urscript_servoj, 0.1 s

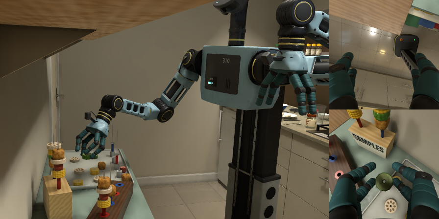R joints 18 23 -19 97 31 -67 85, 590 -181 160, 58 27 -77, 43 -90 1, 29, tips 19 -23 131, 19 23 131, -19 25 132, -19 -24 132. L joints 86 110 -57 125 -71 113 -70, 272 435 427, 0 0 -100, 0 -100 0, 112, tips 19 66 131, 19 -66 131, -19 -66 131, -19 66 131. Torso joints 873. Base. Camera 937 972 548, -50 -85 -18, -86 50 4
servoj([0.3216, 0.4062, -0.3289, 1.6938, 0.5450, -1.1632, 1.4868]) # right
rq_move(189) # right
set_thumb([0.019, -0.023, 0.131]) # right
set_index([0.019, 0.023, 0.131]) # right
set_middle([-0.019, 0.025, 0.132]) # right
set_ring([-0.019, -0.024, 0.132]) # right
servoj([1.4990, 1.9177, -0.9889, 2.1867, -1.2333, 1.9678, -1.2265]) # left
rq_move(0) # left
set_thumb([0.019, 0.066, 0.131]) # left
set_index([0.019, -0.066, 0.131]) # left
set_middle([-0.019, -0.066, 0.131]) # left
set_ring([-0.019, 0.066, 0.131]) # left
set_torso([0.873])
set_base([0.000, 0.000, 0.0000])

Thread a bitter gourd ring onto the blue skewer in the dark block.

servoj([0.3867, 0.3443, -0.4154, 1.7301, 0.5648, -1.2406, 1.4544]) # right
rq_move(188) # right
set_middle([-0.019, 0.017, 0.130]) # right
set_ring([-0.019, -0.017, 0.130]) # right
servoj([1.4992, 1.9187, -0.9894, 2.1865, -1.2332, 1.9671, -1.2275]) # left
set_base([0.000, 0.000, 0.0003])
